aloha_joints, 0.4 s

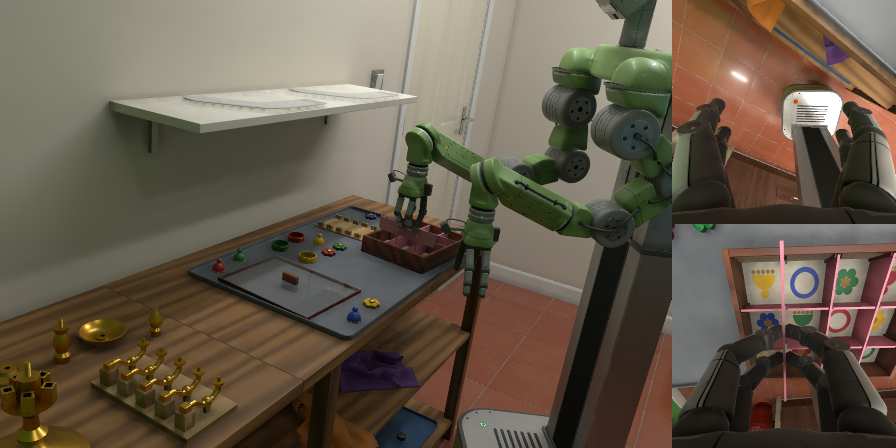R joints -16 -12 74 52 118 150 -100, 493 -82 101, 1 0 -100, -59 -81 -1, 0, tips 18 -7 146, 18 7 146, -18 7 146, -18 -7 146. L joints 4 -55 89 78 121 146 -153, 363 218 86, 0 0 -100, 0 -100 0, 126, tips 18 74 147, 18 -74 147, -18 -74 147, -18 74 147. Torso joints 708. Base. Camera 688 1586 657, 1 -95 -33, -99 -4 11
[0.071, -0.962, 1.553, 1.359, 2.120, 2.546, -2.663, 1.00, 0.018, 0.074, 0.147, 0.018, -0.074, 0.147, -0.018, -0.074, 0.147, -0.018, 0.074, 0.147, -0.276, -0.207, 1.288, 0.910, 2.062, 2.611, -1.737, 0.00, 0.018, -0.007, 0.146, 0.018, 0.007, 0.146, -0.018, 0.007, 0.146, -0.018, -0.007, 0.146, 0.708, 0.000, 0.000, 0.000]

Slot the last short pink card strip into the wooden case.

[0.071, -0.961, 1.553, 1.357, 2.120, 2.546, -2.663, 1.00, 0.018, 0.074, 0.147, 0.018, -0.074, 0.147, -0.018, -0.074, 0.147, -0.018, 0.074, 0.147, -0.303, -0.253, 1.244, 1.012, 2.079, 2.538, -1.672, 0.00, 0.018, 0.005, 0.140, 0.018, -0.011, 0.137, -0.018, -0.011, 0.137, -0.018, 0.011, 0.137, 0.708, 0.000, 0.000, 0.000]
